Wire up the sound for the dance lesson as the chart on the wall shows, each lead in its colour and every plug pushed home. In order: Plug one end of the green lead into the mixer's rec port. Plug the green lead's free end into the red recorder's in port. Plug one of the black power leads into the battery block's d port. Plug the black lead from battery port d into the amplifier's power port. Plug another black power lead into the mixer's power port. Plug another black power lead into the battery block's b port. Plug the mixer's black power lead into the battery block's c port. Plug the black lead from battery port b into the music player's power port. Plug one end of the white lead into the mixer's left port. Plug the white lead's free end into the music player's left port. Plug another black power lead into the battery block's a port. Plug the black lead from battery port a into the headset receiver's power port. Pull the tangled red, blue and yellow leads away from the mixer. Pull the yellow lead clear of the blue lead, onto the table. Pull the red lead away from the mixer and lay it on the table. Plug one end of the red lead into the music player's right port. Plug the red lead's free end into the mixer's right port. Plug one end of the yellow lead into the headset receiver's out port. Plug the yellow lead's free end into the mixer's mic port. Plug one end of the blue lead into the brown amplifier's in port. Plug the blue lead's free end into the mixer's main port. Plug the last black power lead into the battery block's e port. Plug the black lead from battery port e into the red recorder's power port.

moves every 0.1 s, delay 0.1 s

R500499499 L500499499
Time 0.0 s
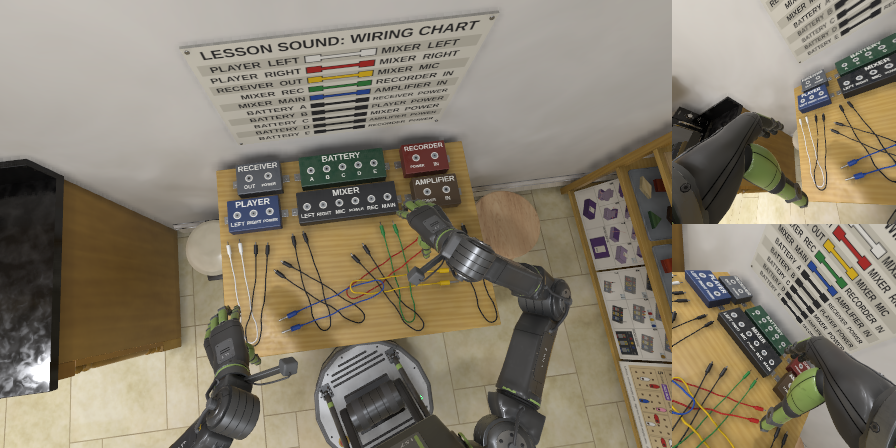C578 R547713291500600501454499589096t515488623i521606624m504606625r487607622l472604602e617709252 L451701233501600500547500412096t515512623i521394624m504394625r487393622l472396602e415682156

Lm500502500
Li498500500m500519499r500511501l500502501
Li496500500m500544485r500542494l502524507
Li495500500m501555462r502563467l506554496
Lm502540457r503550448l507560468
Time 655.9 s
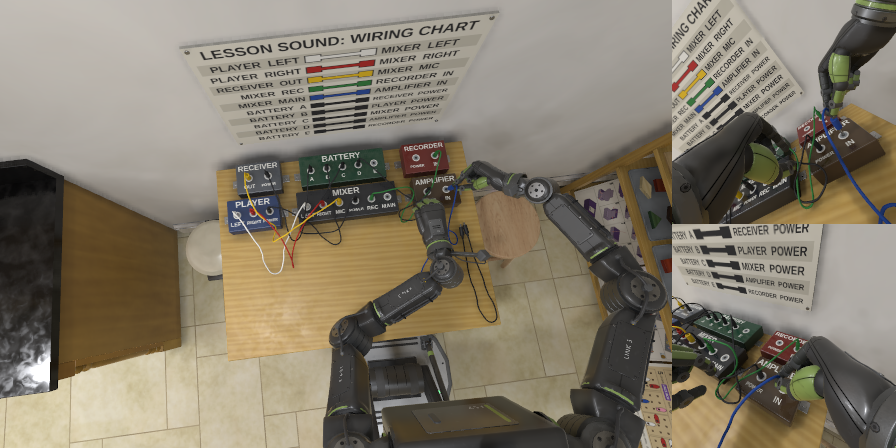C578 R589753333441579482470500595000t515542625i517554626m507544565r490543558l478541553e655696253 L563750315494587548511549413006t515469625i516438625m506456575r490460566l479461559e508743227

R497499501
R498498502
R498498502
R498499502
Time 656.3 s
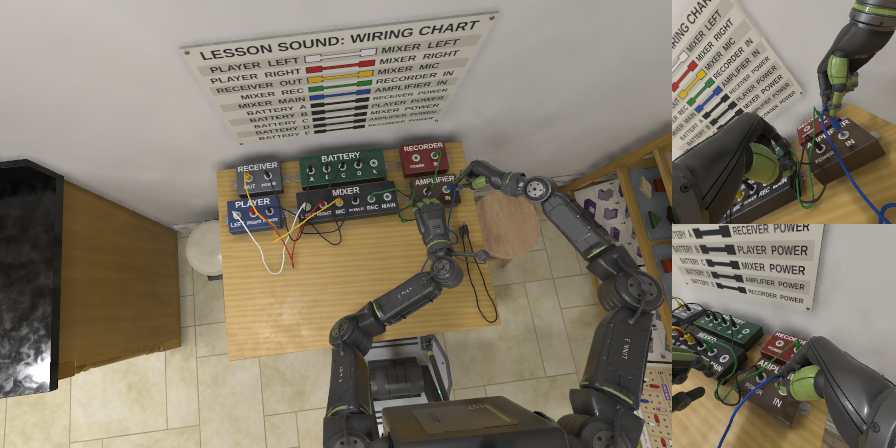C578 R589753334441579482470500595000t515542625i517554626m507544565r490543558l478541553e654696253 L563750315494587548511549413006t515469625i516438625m506456575r490460566l479461559e508743227

R498499502
hold
hold
hold
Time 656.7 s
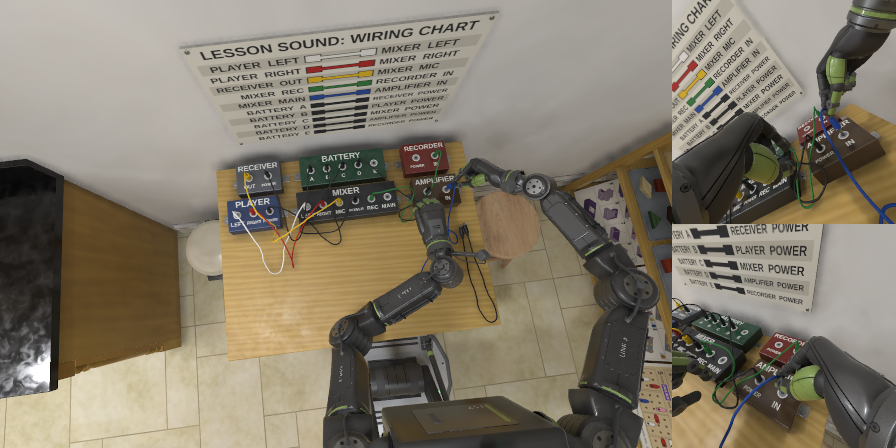C578 R588753335441579482470500595000t515542625i517554626m507544565r490543558l478541553e653697254 L563750315494587548511548413006t515469625i516438625m506456575r490460566l479461559e508743227

R499501500
R499504501
R498506501
R498506501
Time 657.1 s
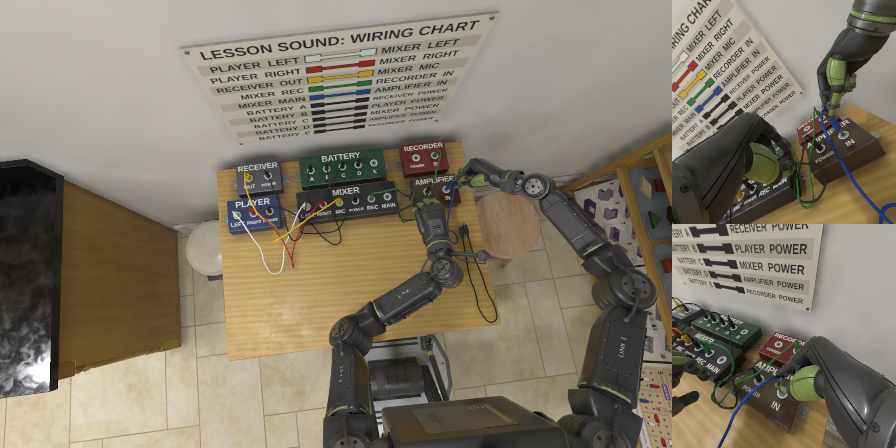C578 R588754336441579482470500595000t515542625i517554626m507544565r490543558l478541553e652698254 L563750315494587548511549413006t515469625i516438625m506456575r490460566l479461559e508743227

R499506500t500508497
R500508499t500510497i501488496m500500499r499500499l500501499
R499510498t501511496i502487495m500501499
R499511498t501513496i502485495m500501498r500500498
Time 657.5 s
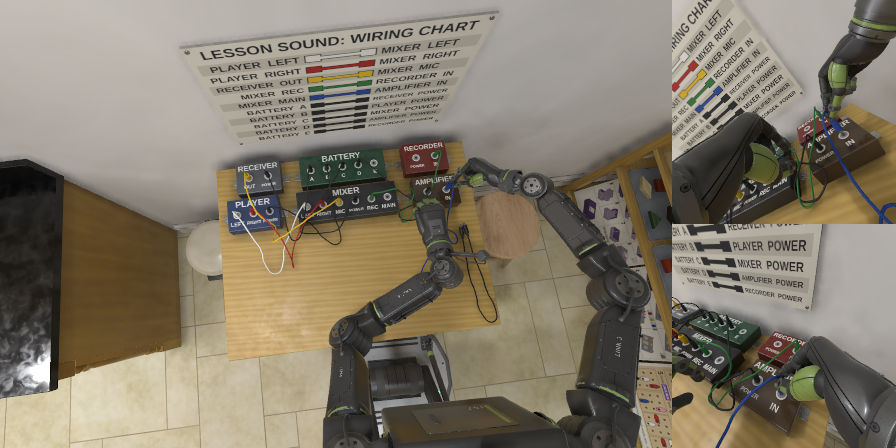C578 R588756336441579482470499595000t515542625i517553626m507544565r490543558l478541553e650700255 L563750315494587548511549413006t515469625i516438625m506456575r490460566l479461559e508743227

R500510498t501511496i502487495
R499512498t500508497i501490496m500500501r500500501
R499515498m500499503r500499502l501499502
R500517498i501490497m500499504r500499503 L499500500
